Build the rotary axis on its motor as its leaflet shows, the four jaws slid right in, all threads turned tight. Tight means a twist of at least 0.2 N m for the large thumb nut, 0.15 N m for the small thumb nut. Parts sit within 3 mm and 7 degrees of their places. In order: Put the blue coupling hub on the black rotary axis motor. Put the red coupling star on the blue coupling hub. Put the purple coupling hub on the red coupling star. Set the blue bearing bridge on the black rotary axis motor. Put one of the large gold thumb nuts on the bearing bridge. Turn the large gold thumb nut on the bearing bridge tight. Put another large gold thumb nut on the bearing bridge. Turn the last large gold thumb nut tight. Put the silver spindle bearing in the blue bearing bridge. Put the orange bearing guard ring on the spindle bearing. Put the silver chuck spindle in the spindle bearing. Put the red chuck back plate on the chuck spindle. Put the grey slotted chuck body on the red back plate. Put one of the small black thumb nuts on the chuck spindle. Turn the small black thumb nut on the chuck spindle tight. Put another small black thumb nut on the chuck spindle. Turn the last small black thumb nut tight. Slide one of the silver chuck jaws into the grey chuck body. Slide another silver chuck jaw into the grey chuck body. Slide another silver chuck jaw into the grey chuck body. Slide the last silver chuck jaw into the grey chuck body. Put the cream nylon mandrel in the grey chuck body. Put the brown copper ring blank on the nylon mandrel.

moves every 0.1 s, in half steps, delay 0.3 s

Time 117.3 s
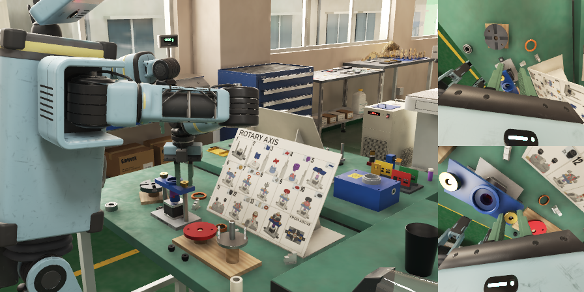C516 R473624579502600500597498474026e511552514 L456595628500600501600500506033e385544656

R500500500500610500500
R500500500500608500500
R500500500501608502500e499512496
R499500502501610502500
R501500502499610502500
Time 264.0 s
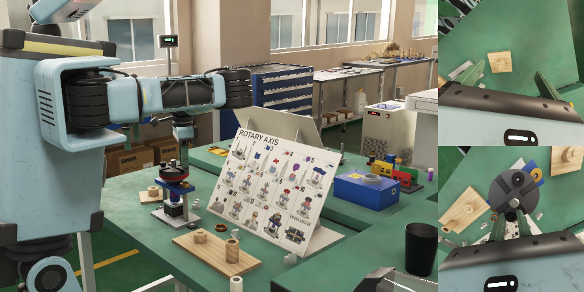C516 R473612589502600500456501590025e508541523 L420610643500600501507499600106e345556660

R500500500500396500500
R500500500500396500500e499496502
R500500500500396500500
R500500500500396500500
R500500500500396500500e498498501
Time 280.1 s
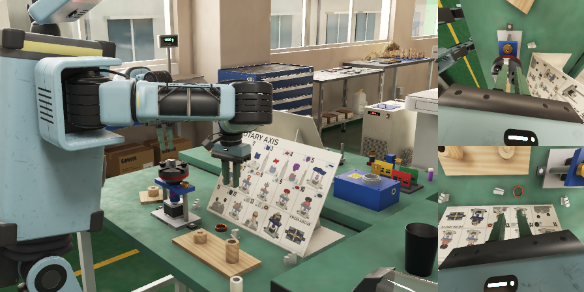C516 R511620565501600500421501561025e518545491 L458602603509598484591499542016e388560651

R516516481 L559592520496580499500
R506510493 L543602510496566499500
L521612498499538498500
L505608489501516498500e511542468
R498500501501500498500 L495592486
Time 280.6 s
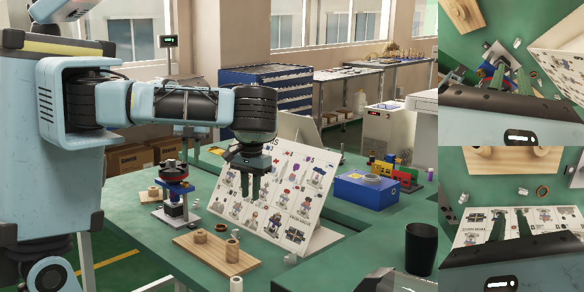C516 R522624551501600500421501561025e518545478 L476619611493598482595501468028e405563639

L494564490
L496538493
L497518497
hold
L500502500
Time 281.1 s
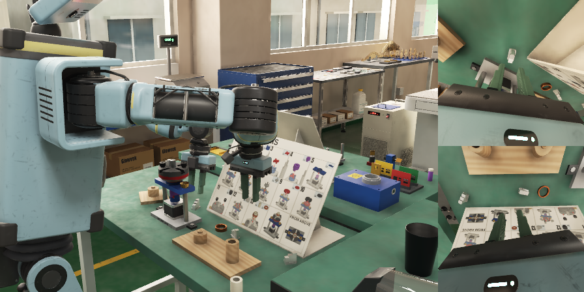C516 R522625551502600500421502561025e518545478 L478644609489598482587501451028e409573630

hold
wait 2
L497508497500502500500
L495518495500504500500
L495530495
L497532495
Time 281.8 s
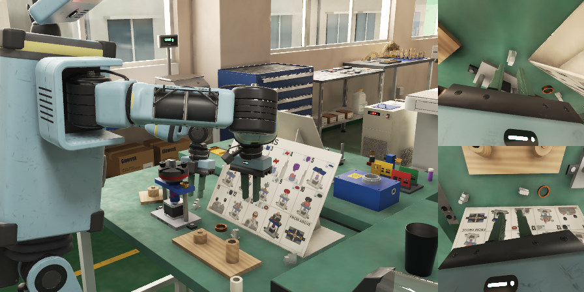C516 R523625551502600500421502561025e518545478 L477646609490598483587501451028e409574629

L497524495
L499512498
L500506500
hold
hold
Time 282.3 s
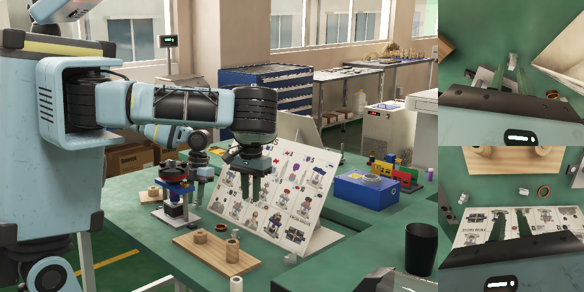C516 R523625551502600500421502561025e518545478 L476653607489598483586501450028e409578627

L500500500498500499473
hold
L500500500500500500500
hold
hold
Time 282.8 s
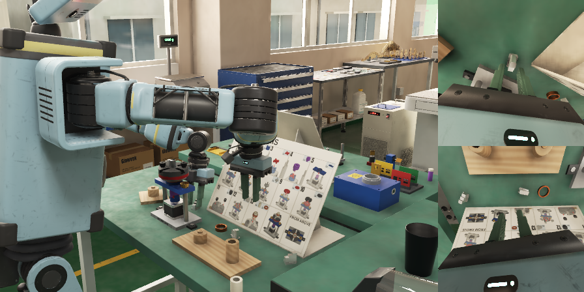C516 R523625551502600500421502561025e518545478 L476653607489598482586500450024e409578627

hold
L501478504
L506450510
L510416517
L513394512500496500500e505446528
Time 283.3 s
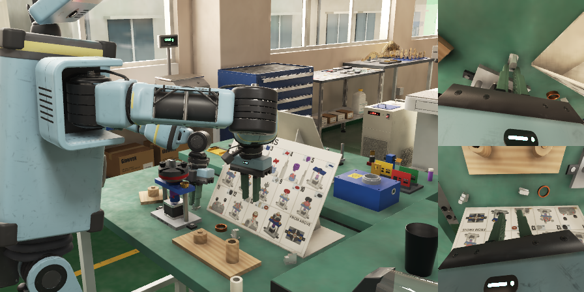C516 R523625551502600500421502561025e518545478 L476653607489598482586500450011e409578627

L524390488502476501500
L533400457504454501500
L533416424504442501500
L532426407504438499500
L519440395502432499500
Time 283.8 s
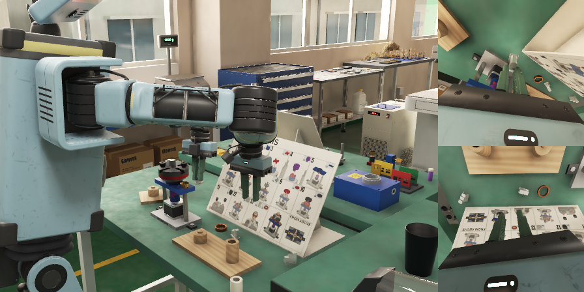C516 R522625551502600500421502561025e518545478 L481629608492598482592500461011e410567633

L505446393501426498500
L483458410496422499500
L467468433494422498500
R500500500 L459486460494430498500
L464500482494444498500
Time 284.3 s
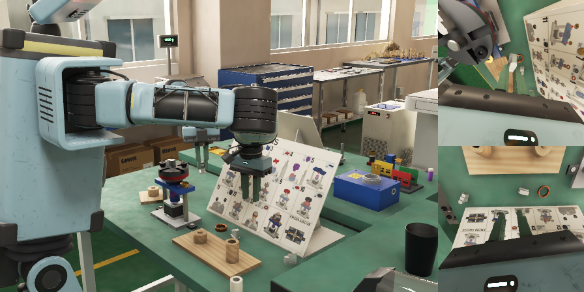C516 R523625551502600500421501561025e518545478 L485610580506599484596499529011e416563628

L477512494496466501500
L490514499
L496510499
L498504499500500500500
hold
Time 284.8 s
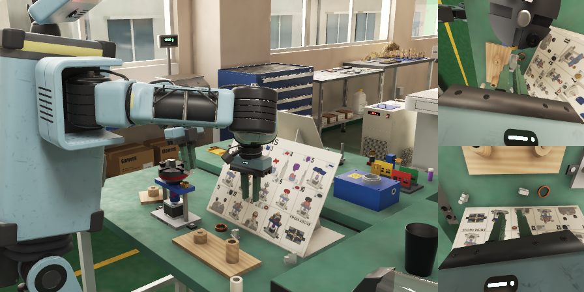C516 R522625551502600500421502561025e518545478 L477610574514598485576500565011e411568631

L500500500
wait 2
L499500502
L497500503
L494502507
L492502508501500502500
L492502508
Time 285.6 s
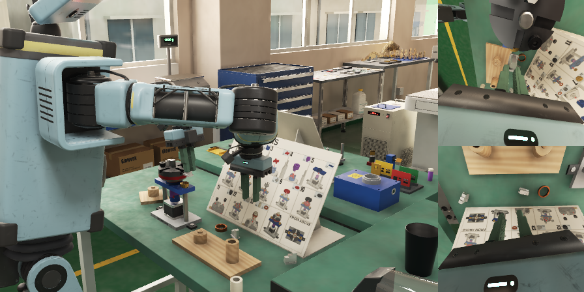C516 R523625551502600500421502561025e518545478 L477611574514598485576500565011e411569631

L493502509
L493502509
L492500508
L492498508
L492498508
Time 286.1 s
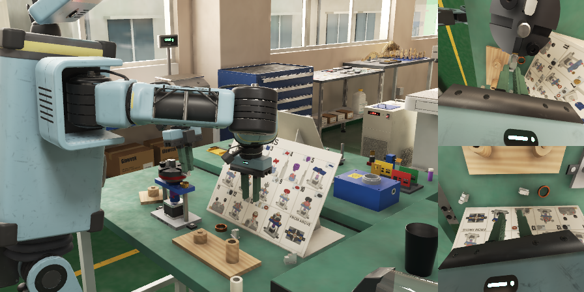C516 R523625551502600500421502561025e518545478 L475612577513598485576500565011e409569633

L493500509
L493500509
L492500508
L492500508
L493500509
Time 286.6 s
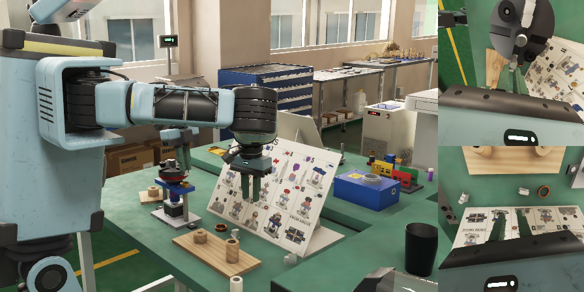C516 R523625551502600500421502561025e518545478 L473612578513598485576500565011e407569634

L493500509
L492500508500502500500
L492500508
L492500506
L495500505
